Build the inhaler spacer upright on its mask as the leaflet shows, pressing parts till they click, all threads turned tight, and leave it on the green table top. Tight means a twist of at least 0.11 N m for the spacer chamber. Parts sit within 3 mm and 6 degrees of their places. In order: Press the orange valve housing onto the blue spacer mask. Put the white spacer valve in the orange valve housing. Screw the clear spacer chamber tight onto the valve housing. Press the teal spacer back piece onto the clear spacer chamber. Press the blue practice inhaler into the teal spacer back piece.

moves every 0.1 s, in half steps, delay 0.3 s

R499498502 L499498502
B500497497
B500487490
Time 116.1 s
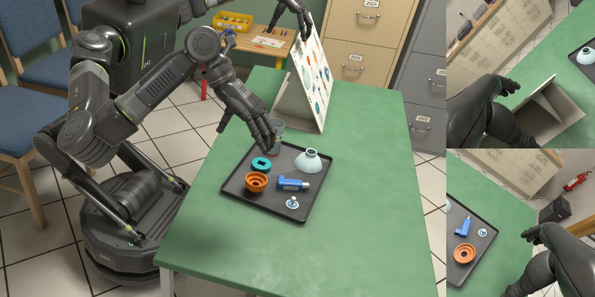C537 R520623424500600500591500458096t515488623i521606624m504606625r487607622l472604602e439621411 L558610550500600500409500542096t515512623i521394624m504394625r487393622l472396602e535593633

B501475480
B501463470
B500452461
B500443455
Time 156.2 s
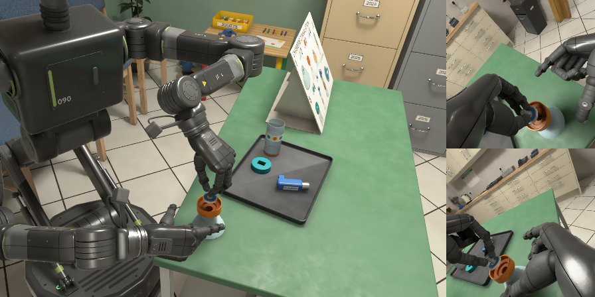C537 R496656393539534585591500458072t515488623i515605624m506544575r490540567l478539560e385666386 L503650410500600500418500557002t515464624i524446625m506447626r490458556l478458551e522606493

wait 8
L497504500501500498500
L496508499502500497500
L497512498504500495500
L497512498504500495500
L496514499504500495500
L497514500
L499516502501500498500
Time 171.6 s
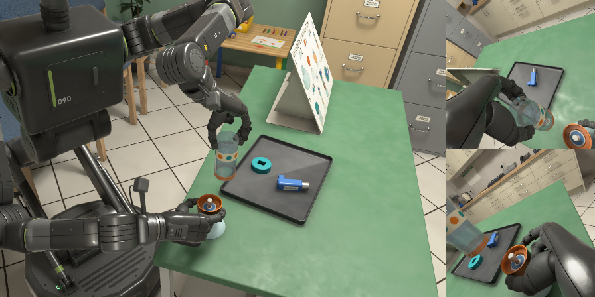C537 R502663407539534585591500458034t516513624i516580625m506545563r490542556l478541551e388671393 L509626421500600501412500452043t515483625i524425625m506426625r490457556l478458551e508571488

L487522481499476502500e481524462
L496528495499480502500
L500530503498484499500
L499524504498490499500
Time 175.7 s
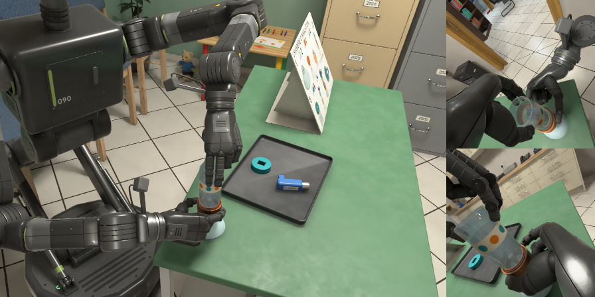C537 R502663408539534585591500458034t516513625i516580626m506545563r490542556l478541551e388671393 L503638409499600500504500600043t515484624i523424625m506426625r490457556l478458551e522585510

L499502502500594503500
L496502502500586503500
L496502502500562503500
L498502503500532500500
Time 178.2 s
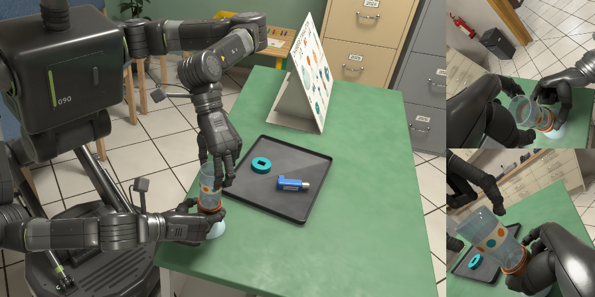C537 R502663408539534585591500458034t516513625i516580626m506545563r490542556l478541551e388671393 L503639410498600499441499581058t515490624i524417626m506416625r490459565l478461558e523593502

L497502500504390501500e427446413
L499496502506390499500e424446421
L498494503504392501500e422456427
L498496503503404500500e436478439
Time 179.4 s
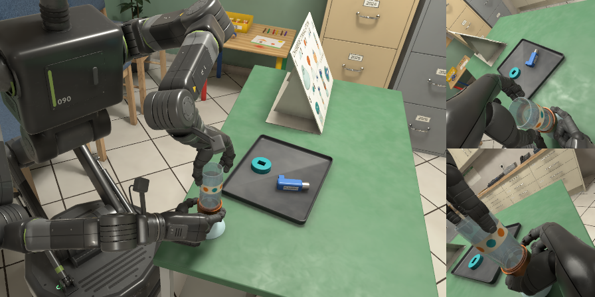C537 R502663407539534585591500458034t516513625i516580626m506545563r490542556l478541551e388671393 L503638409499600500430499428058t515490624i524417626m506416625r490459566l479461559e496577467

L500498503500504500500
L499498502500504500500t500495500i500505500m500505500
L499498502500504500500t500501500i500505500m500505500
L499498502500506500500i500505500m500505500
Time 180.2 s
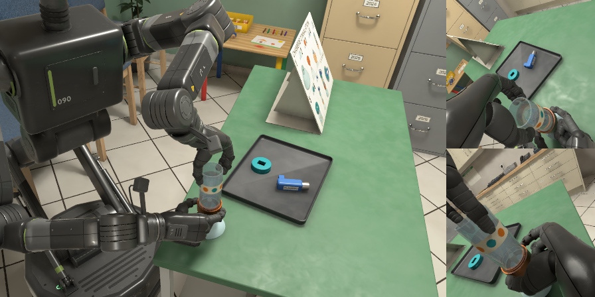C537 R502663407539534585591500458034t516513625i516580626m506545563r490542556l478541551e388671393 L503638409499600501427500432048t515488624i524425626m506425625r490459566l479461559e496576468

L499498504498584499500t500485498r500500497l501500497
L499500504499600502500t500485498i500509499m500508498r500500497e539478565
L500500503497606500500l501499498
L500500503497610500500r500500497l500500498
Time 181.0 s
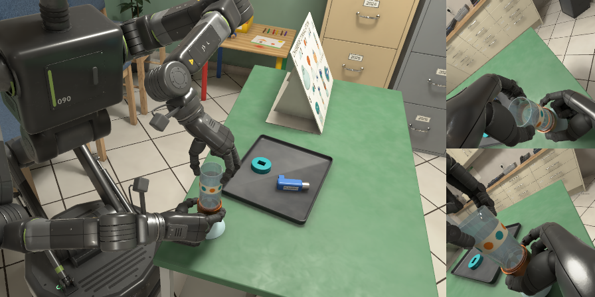C537 R502663407539534585591500458034t516513625i516580626m506545563r490542556l478541551e388671393 L503638409499600500405499531044t516485624i524425626m506425625r490459561l479460555e508571487

L500500503497602500500
L500500503499594502500r500499498l500499498
L500500503499588502500
L500502500499584502500e521566505
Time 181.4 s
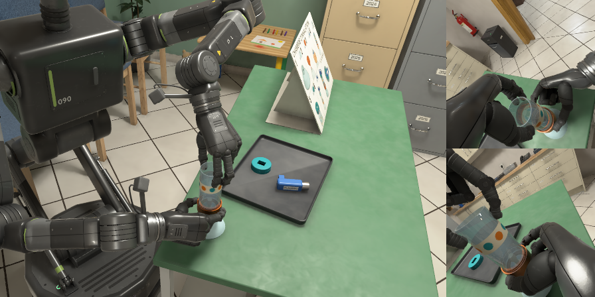C537 R502663408539534585591500458034t516513625i516580626m506545563r490542556l478541551e388671393 L503638409499600500462500593044t515484624i524425626m506425625r490459558l478459552e520580507

L500502500499584502500e521592488
L499502502499592502500e513600468
L500502503499600502500
L499502502499594502500
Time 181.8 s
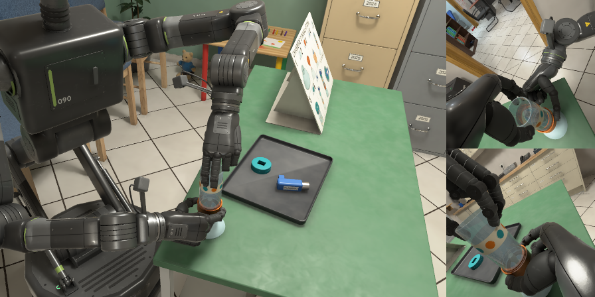C537 R502663408539534585591500458034t517513625i516580626m506545563r490542556l478541551e388671393 L503638409499600500523500597044t515485625i524425626m506425625r490458556l478458551e524593509

L497502500499578502500
L497500500500550500500
L499500502500522500500
hold
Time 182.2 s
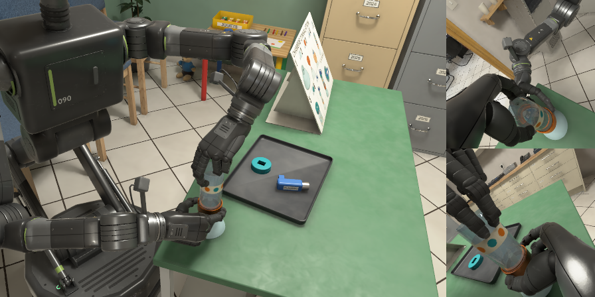C537 R502663408539534585591500458034t517513625i516580626m506545563r490542556l478541551e388671393 L503639409498600499577502564044t515484624i524425626m506425625r490458556l478458551e523605498

hold
L499500502502498501500t501487498i499507499m500507499r500499500
L499500502502496501500t500495500i499503500m500503500
L499500502500492500500t500501500i500499500m500499500r500501500
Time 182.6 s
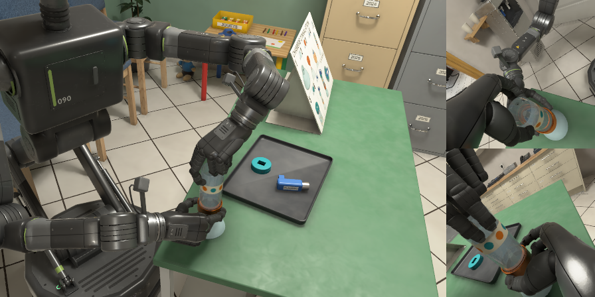C537 R502663408539534585591500458034t517513625i516580626m506545563r490542556l478541551e388671393 L503639410498600499583502556044t515484624i524425626m506425625r490458556l478458551e523606496

L499500502500484500500i500499500r500501500
L499500502501462498500t501502500i500498500m500499500
L499500502501440498500t501503500i500498500m500499500
L500498503501420498500t500505500i500495500m500496500e512470555
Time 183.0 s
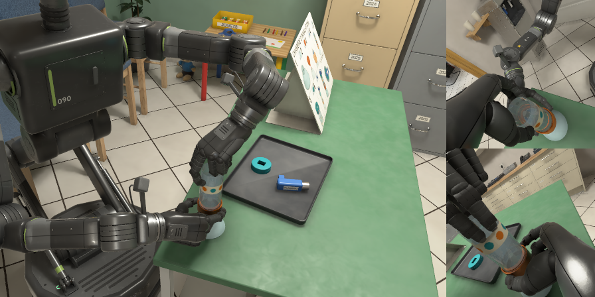C537 R502663408539534585591500458034t517513625i516580626m506545563r490542556l478541551e388671393 L503639409498600500580502560047t514485625i524424626m506423626r490458556l478458551e523605496

L499496502500410500500t500504500i500492499m500494499r500502503l500501501e506448553
L497494500500406500500t500502500i499494499m500494499r500501506l500502505
L497496500500408500500i499498500m500497500l500501504
L497498500502410501500m500500501r500500503l501501506
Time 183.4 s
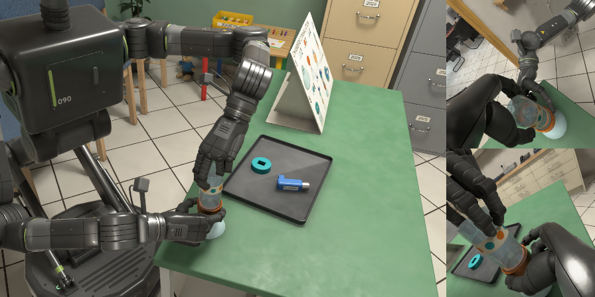C537 R502663407539534585591500458034t517513625i516580626m506545563r490542556l478541551e388671393 L504639410499600501538500592056t515490624i524418626m506418625r490459557l478459551e525600507

L496496499500408500500m500501500r500500502e484446481
L496496499500404500500i500501500r500500502l501501504e477442464
L497498500500398500500l500500502
L498496499502392501500r500500502e463456424
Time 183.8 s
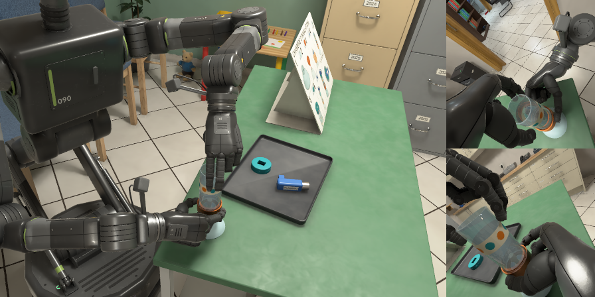C537 R502663407539534585591500458034t516513625i516580626m506545563r490542556l478541551e388671393 L503639410498600500483499598059t515490624i523416626m506416626r490460562l478460557e524592510

L498498499503390500500r500500502
L498496499503388500500
L499498502503388500500e447484405
L496498502504388501500
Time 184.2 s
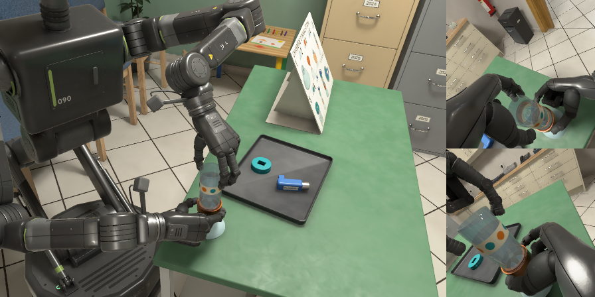C537 R502663408539534585591500458034t516513625i516580626m506545563r490542556l478541551e388671393 L503639409498600499422499562058t515490624i523417626m506416625r490460565l479461559e519582500

L496498502504390501500e444502413
L496500502504390501500e437494423
L496498502503404500500e440488437
L496496502503422500500e455500453
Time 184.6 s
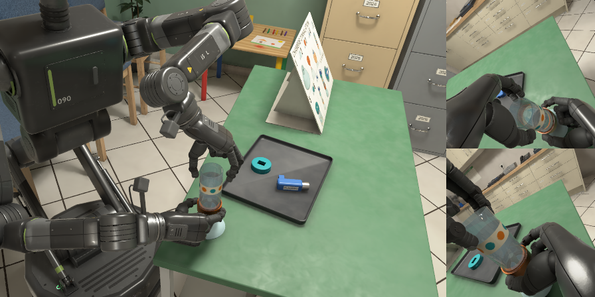C537 R502663407539534585591500458034t516513625i516580626m506545563r490542556l478541551e388671393 L504639409499600499403499478058t515490624i523417626m506416625r490460566l479461559e506578477

L498496503502452501500
hold
hold
Lt500498500i500502500m500502500
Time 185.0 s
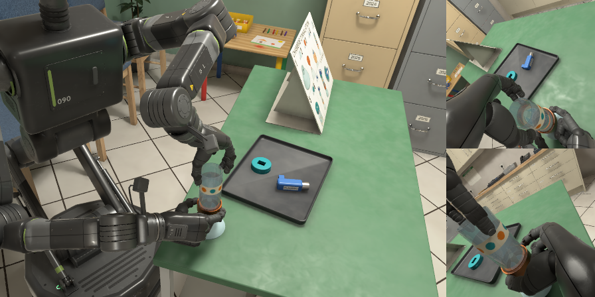C537 R502663407539534585591500458034t516513625i516580626m506545563r490542556l478541551e388671393 L503639409499600500429499429058t515490624i523417626m506416625r490460566l479461559e497578467

L499498502500502500500t500495500i500505500m500505501
L500498500500504500500m500505500
L499498502500506500500t500496500i500505500m500505500
L499498502498506499500t500496500i500505500m500505500
L500498503498504499500t500501500i500506500m500505500
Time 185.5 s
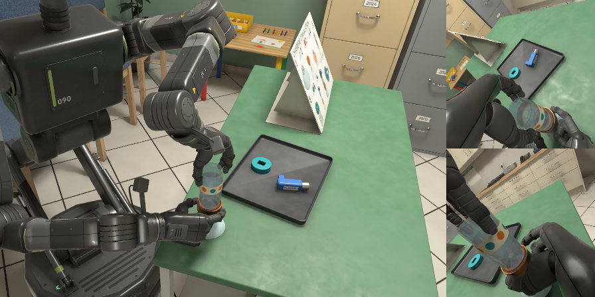C537 R502663407539534585591500458034t516513625i516580626m506545563r490542556l478541551e388671393 L503639409499600500430499429053t515487625i523420626m506419625r490460566l479461559e497578467

L500498503500506500500i500506500m500505500
L500498503500512500500t500496499i500502499m500501499
L499498502499536502500t500487498i500503499m500502499r500500498l500500498
L499498502499562502500t501480497i499506498m500505498r500500497l501500497e517476534
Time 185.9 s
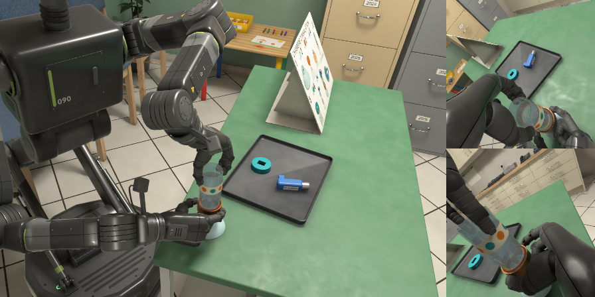C537 R502663407539534585591500458034t516513625i516580626m506545563r490542556l478541551e388671393 L503639409499600500428499431047t515486625i524424626m506424625r490460566l479461559e497577468

L499498502498586499500t501481497i499508498m500507498
L500498503498602499500i499510498m500509498r500500497l501499497
L500498503497612500500r500500497e552490582
L500498503497612500500i499509499m500508498l500500498
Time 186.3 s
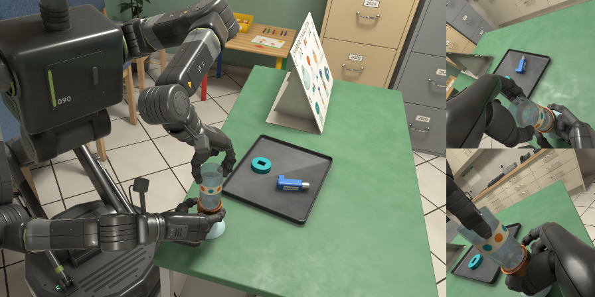C537 R502663407539534585591500458034t516513625i516580626m506545563r490542556l478541551e388671393 L503639409498600500413498451044t515484624i524425625m506425625r490460564l479461558e500575472

L498498503497614500500t500482497r500500497l500500498e557514593
L498498503497612500500
L500498503497610500500r499499497l500499498e548536587
L500500503497608500500
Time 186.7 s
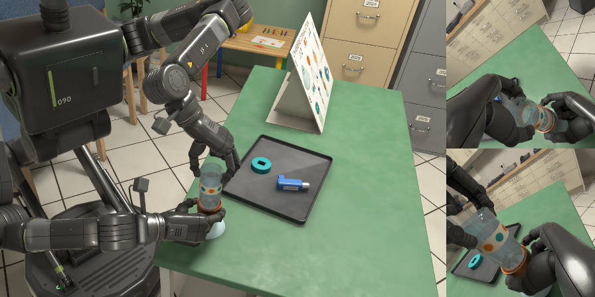C537 R502663407539534585591500458034t516513625i516580626m506545563r490542556l478541551e388671393 L503639409499600500403499525044t516484624i524425625m506425625r491460561l479460555e509572487

L499500502499600502500
L499500502499590502500r500499499l500499498
L500500500498584503500
L500500500498584503500e520566507
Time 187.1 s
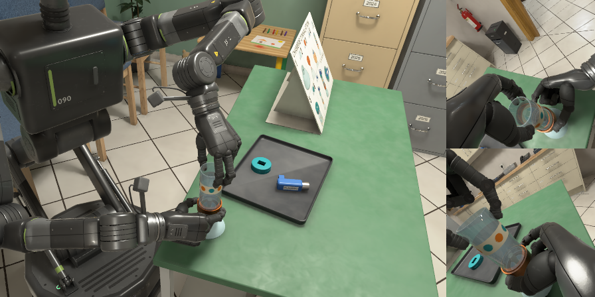C537 R502663408539534585591500458034t516513625i516580626m506545563r490542556l478541551e388671393 L503639410499600500458500591043t516484624i524425625m506425625r490459557l478459552e520581507

L500500500499584502500i499510498r500499499e518588486
L499500502499588502500e511604464
L499500502499598502500e499596443
L499500502499596502500
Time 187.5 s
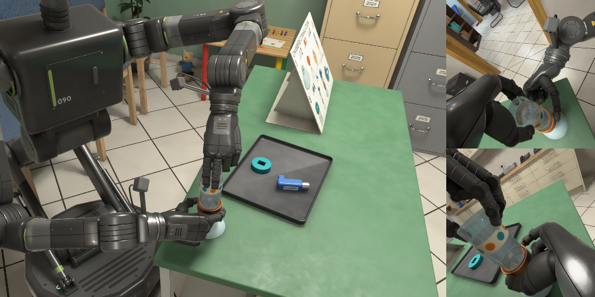C537 R502663408539534585591500458034t517513625i516580626m506545563r490542556l478541551e388671393 L503639409499600500511500599044t515484624i524425625m506425625r490458557l478458551e524590510

L496500502499576502500t496483497r500499500
L496500502500550500500t490483497
hold
Rt497525495 Lt486484497
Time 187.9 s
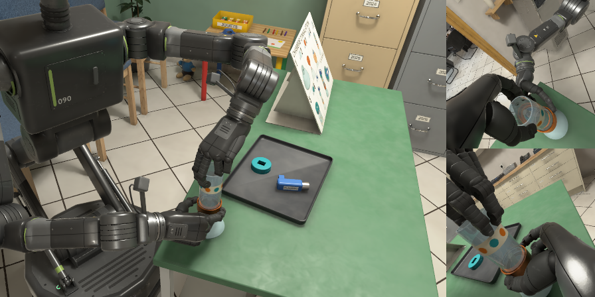C537 R502663408540534585591500458035t518512625i516579625m506545563r490542556l478541551e388671393 L504639409498600500573502568043t522483624i523424625m505426625r490458556l478458551e523608498

hold
L499500502498504499500t485484497i500510499
hold
L499500502500504500500
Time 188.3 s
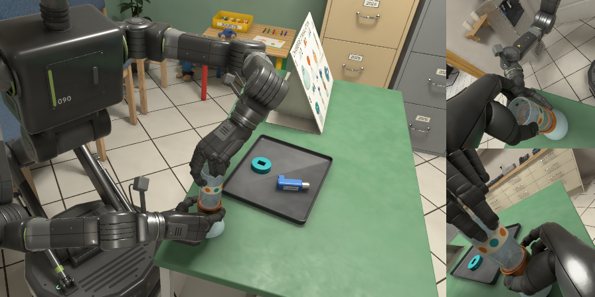C537 R502663408541534585590500457035t518512625i516579625m506545563r490542556l478541551e387671393 L503639410498600500582502558042t523483624i523425625m504426625r490457556l478458551e523608495

Lt493491499i500505499m501504499
Lt500499500i500501500m500501500
Rt496525495 Lt500501500i500499500m500499500
Lt499502500i500498500m500499500
Lt499502500i500499500m500498500
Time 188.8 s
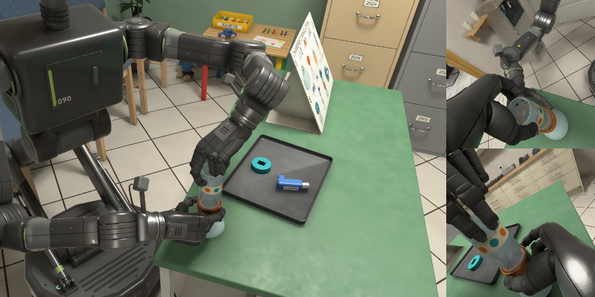C537 R502663408541534585590500457035t518512625i516579625m506545563r490542556l478541551e387671393 L503639410498600500582502558043t522483624i524425626m504425625r490457556l478458551e523608495

L499498502t499503500i499498500m500498500
Lt497508500i500493500m501491500r500501502l500501501
Lt495512500i500486499m502484500r500500504l501502505
Lt494513500i500485499m503480499r500501504l500502504
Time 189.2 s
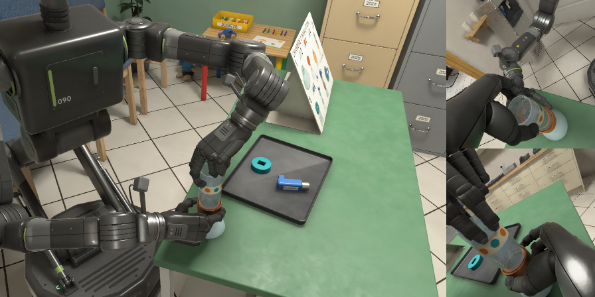C537 R502663408540534585591500458035t516512625i516579625m506545563r490542556l478541551e388671393 L503639409498600500582502557047t523485624i524421626m504423625r490457556l478458551e523608495

Lt495509500i500491500m502490500r500503505l500500505
Lm501498500r500503504l500501504
Lr500501504l501501504
Li500501500r500499503
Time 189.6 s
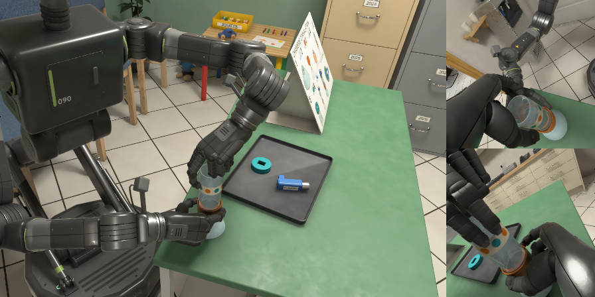C537 R502663408540534585591500458035t516513624i516579625m506545563r490542556l478541551e388671393 L503639410498600500583502556073t519496625i523408625m506408625r490457560l479460554e523608495

L497496500t499500500r500500502
L497486500500498500500l500500501
L497464500500496500500r500500501
L499440502500492500500
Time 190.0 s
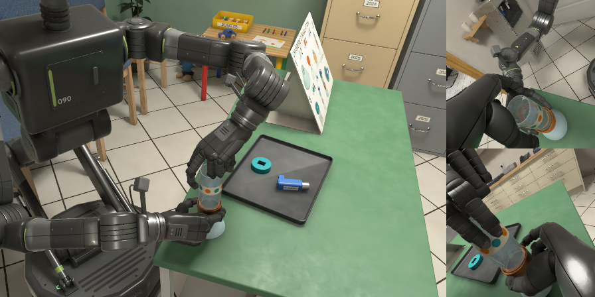C537 R502663408540534585591500458035t516513624i516579626m506545563r490542556l478541551e388671393 L503639410498600500583502556080t516501625i523405626m507405625r490460564l479461559e523608495

L499420502500488500500e497456498
L509424519501482498500
Rt500524496 L528448550501474498500
L547486576500472500500
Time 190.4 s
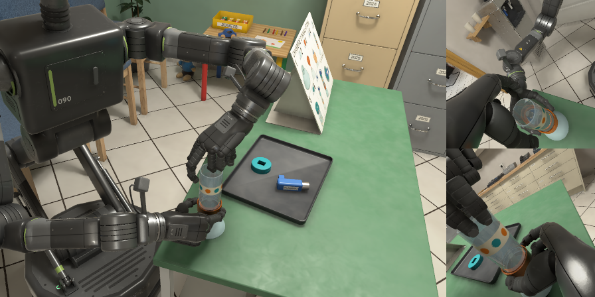C537 R502663408540534585591500458035t516513624i516579626m506545563r490542556l478541551e388671393 L503633410498600500581502559080t515501625i523406625m507405625r490460566l479461560e522606495

L554520586498476499500
L553542587500480500500e515524602
L551548586500480500500
L550548585500480500500
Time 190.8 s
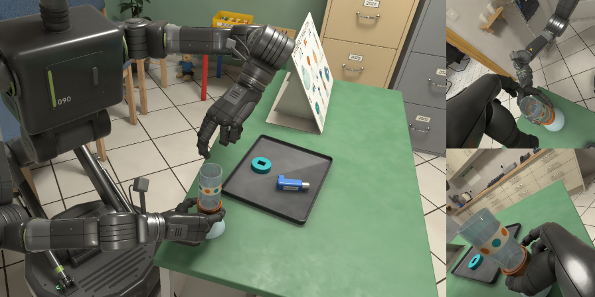C537 R502663408539534585591500458035t516513624i516579626m506545563r490542556l478541551e388671393 L510623421499600500569501573080t515501625i523406625m507405625r490460566l479461560e526602511

L552550585501480498500
L552550585501480498500
L552550585500480500500
L550550585502480501500e479512584
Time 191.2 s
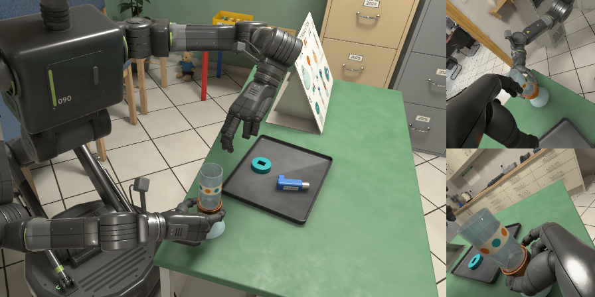C537 R502663408539534585591500458035t516513624i516579626m506545563r490542556l478541551e388671393 L520632436499600499559501581080t515501625i523406625m507405625r490460566l479461560e527606527

L549554582502480501500e475508578
L542560572501480498500
L535570557501480498500
L524572539501480498500
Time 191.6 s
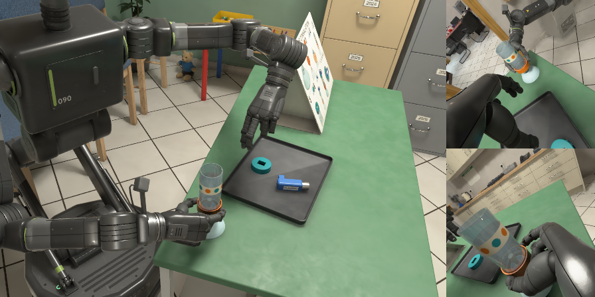C537 R502663408539534585591500458035t516513624i516579626m506545563r490542556l478541551e388671393 L532643454499600499546501589080t515501625i523406625m507405625r490460566l479461560e523611546

L510570520500482500500
L501560506500486500500
L497544500501490498500
L497530500
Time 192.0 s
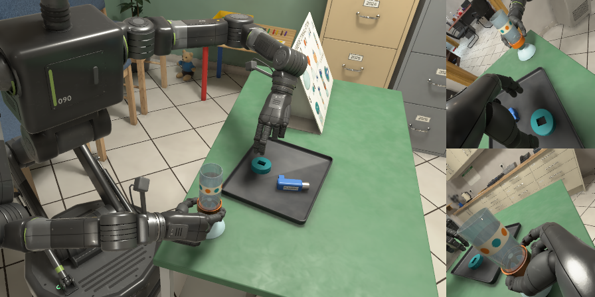C537 R502663408539534585591500458035t516513624i516579626m506545563r490542556l478541551e388671393 L540659467500600500531500595080t515501625i523406625m507405625r490460566l479461560e518614559

hold
hold
hold
hold
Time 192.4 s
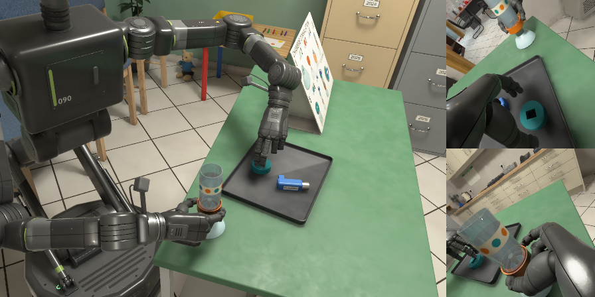C537 R502663408539534585591500458035t516513624i516579626m506545563r490542556l478541551e388671393 L540668467500600500526500597080t515501625i523406625m507405625r490460566l479461560e517615560

hold
L497496498
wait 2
L497498498
hold
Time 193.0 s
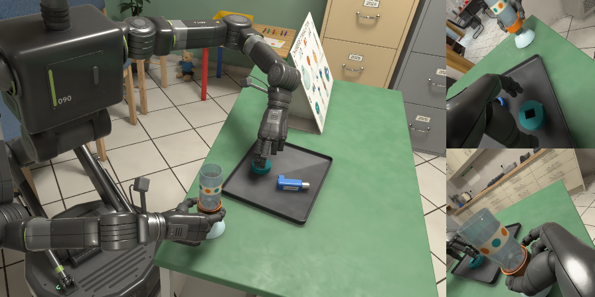C537 R502663408539534585591500458035t516513624i516579626m506545563r490542556l478541551e388671393 L540668467500600500526500597080t515501625i523406625m507405625r490460566l479461560e518615560

Lt500499500i500502500m500502500
L497508500t500496500i500505500m500505500
L497520500m500505500
L497526500t500496500i500504500m500504500
